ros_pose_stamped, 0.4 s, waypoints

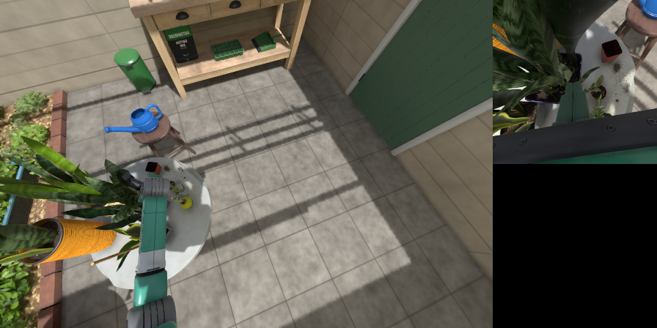R 390 442 826, 14 61 -78, 99 -15 6, 0. Camera 256 3 1528, 36 2 -93, 5 -100 0
pose: {position: {x: 0.3900, y: 0.4418, z: 0.8258}, orientation: {x: -0.708, y: -0.623, z: -0.270, w: 0.197}}
gripper: {position: 0.0000}

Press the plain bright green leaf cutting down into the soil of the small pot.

pose: {position: {x: 0.3939, y: 0.4401, z: 0.8266}, orientation: {x: -0.708, y: -0.623, z: -0.270, w: 0.197}}
gripper: {position: 0.0046}
